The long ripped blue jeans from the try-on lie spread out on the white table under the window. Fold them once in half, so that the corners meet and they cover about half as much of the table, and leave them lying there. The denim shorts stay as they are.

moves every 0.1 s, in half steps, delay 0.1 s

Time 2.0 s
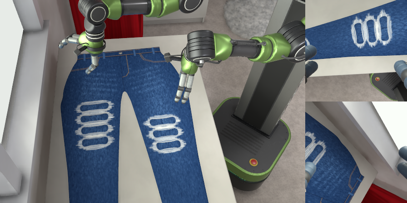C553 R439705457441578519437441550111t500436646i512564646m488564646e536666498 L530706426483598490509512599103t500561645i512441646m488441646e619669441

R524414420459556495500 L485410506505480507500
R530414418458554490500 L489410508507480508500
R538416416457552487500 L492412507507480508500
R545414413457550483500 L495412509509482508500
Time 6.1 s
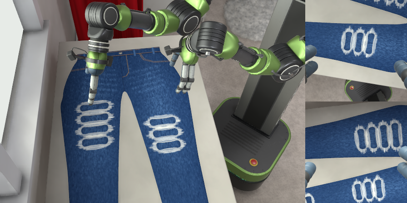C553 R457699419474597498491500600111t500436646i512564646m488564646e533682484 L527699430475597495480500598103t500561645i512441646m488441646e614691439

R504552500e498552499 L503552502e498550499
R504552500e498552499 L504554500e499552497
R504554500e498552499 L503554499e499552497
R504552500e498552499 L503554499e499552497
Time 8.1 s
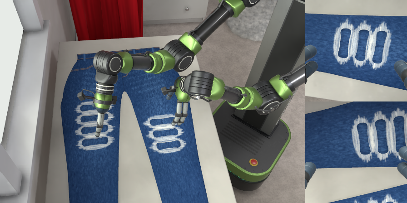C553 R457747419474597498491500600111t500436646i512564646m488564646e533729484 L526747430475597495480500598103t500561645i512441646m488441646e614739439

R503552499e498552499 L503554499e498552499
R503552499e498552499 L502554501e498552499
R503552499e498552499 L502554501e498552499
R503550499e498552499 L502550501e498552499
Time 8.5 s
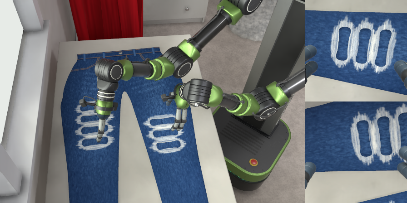C553 R457756419474597498491500600111t500436646i512564646m488564646e533738484 L527756430475597495480500598103t500561645i512441646m488441646e614748439

R503546502e498550499 L504546500e497550498
R503540502e497548498 L504540500e495548497
R503532502e497540498 L503534499e497540498
R503524499e498528499 L502526501e497528498
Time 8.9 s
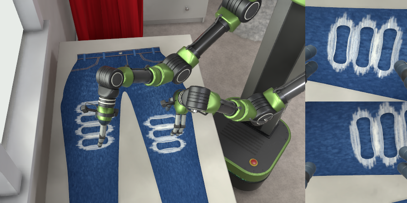C553 R457765419474597498490500600111t500436646i512564646m488564646e533748484 L527765430475597495480500598103t500561645i512441646m488441646e614757439

R503516499e498516499 L502518501e498516499
hold
hold
hold
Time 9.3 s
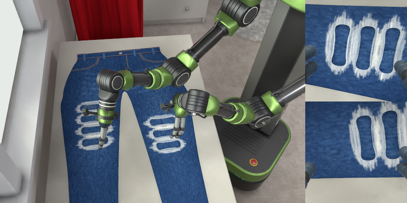C553 R457769419474597498491500600111t500436646i512564646m488564646e533752484 L526769430475597495480500598103t500561645i512441646m488441646e613762439

R495516504499500497500 L500514504500500496500
R486532508499500493500 L495532509500500491500
R476554514501500487500 L488552514502500485500
R471564516502500480500 L485566514505500480500
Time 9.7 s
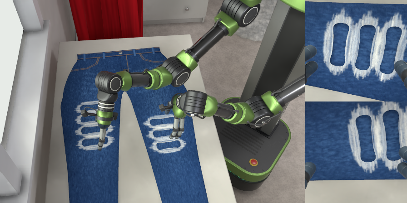C553 R456772420477597498490500600111t500436646i512564646m488564646e533752484 L526772431478597495480500598103t500561645i512441646m488441646e613761439

R473574515504500477500 L485574514505500475500
R477574512502500476500 L488574514506502473500
R485564510501500478500 L492564509504502477500
R492550507501500482500 L497550505502500480500
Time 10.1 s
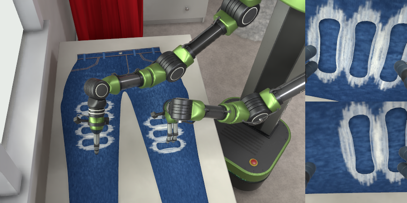C553 R451785422490600500490499600111t500436646i512564646m488564646e528745486 L523785433493600498481500598103t500561645i512441646m488441646e610758440

R501538503501500489500 L501540503501500487500
R503530502 L502534501
R503528502 L502530501
R503524502 L502524501
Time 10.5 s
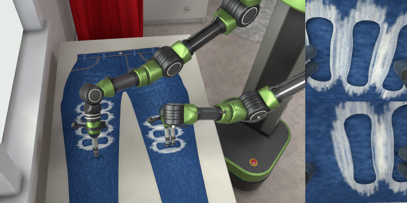C553 R450792422497600500490499600111t500436646i512564646m488564646e524738485 L523792434501600499481501598103t500561645i512441646m488441646e608754440

R503516502 L504516500
hold
L503506499
L503506499500500500500
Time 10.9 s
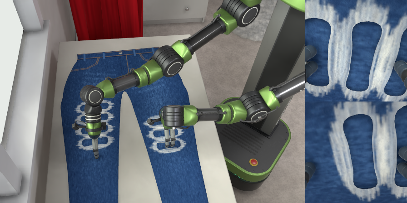C553 R450794422497600500490500600111t500436645i512564646m488564646e524738486 L523794434500600499481501598103t500561645i512440646m488440646e608755440

hold
Rt500504500i500495500m500495500 Lt500495500i500505500m500505500
Rt500512500i500487500m500487500 Lt500487500i500513500m500513500
R503508502t500513500i500487500 L502508501
Rt500514501i500487501m500486501 Lt500486501i500514501m500514501
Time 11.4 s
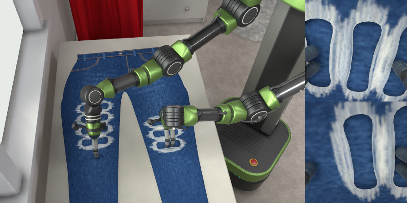C553 R450794422497600500490500600101t500440645i512557646m488559646e524737486 L523794434500600499481501598093t500556645i512445646m488445646e608755440

Rt500514501i500487501m500485501 Lt500486501i500514501m500514501
Rt500514501i500487501m500486501 Lt500487501i500513501m500513501
R506508501t500502501i500488500m500487501 Lt500501500i500512500m500512500
Rt500498500i500489499m500487500 Li500512500m500512500
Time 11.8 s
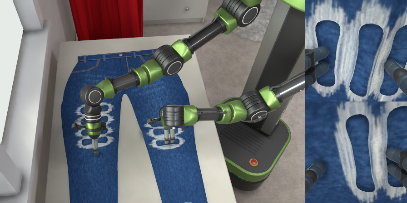C553 R450794422496600500490500600079t500451645i512545647m488549646e524737485 L523794434500600499481501598072t500546646i512457647m488457647e608755440

Ri500489500m500488500 Li500512500m500512500
Ri500488500m500488500 Li500512500m500512500
Ri500488500m500488500 Li500512500m500512500
Ri500488500m500488500 Lt500501500i500512500m500512500
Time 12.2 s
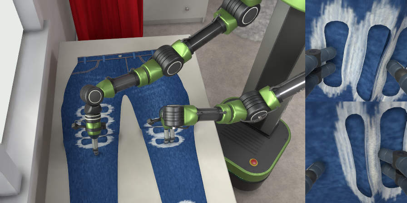C553 R450794423496600500491500600072t500449645i512535647m488541646e524737486 L523794433500600498481501598066t500550645i512467647m488466647e608755440

Ri500487499m500488500 Li500513500m500512500
Ri500487499m500488500 Li500513500m500512500
Ri500488499m500488500 L503510502t500492500i500505499m500504499
Ri500494500m500488500 Lt500476498i500513496m500513496
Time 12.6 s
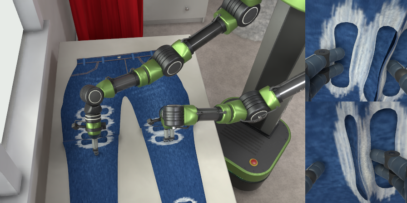C553 R450794423496600500491499600062t500449645i512525647m488531647e524737485 L523794433500600498481502598055t500550645i512478647m488477647e608755440

Ri500494500m500488500 Lt500463492i500521491m500521491
Rt500508500i500495498m500496499 Lt500463490i500524490m500524491
R505510498t500523499i500486495m500487496 Lt500471490i500521492m500521492
Rt500536494i500478491m500479492 Lt500477492i500520493m500519494
